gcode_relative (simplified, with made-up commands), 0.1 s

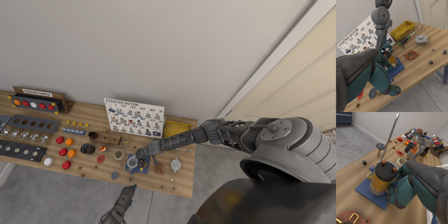R 391 -5 66, -10 12 -99, 77 63 0, 1, tips 18 34 106, 19 57 108, 6 44 68, -10 40 60. L 280 160 173, 0 0 -100, -46 89 0, 36, tips 15 -12 124, 16 -82 126, 6 -43 74, -10 -40 66. Base. Camera 200 -46 1027, 28 -32 -90, -75 -66 0

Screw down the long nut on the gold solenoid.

T1 G91 G1 X0.0 Y0.0 Z0.0 A0.0 B0.0 C0.0 S0.4
T1 M100 (thumb) 0.7 -1.1 0.0
T1 M100 (index) -0.3 4.0 1.1
T1 M100 (middle) 0.0 0.0 1.1
T1 M100 (ring) 0.0 0.5 1.1
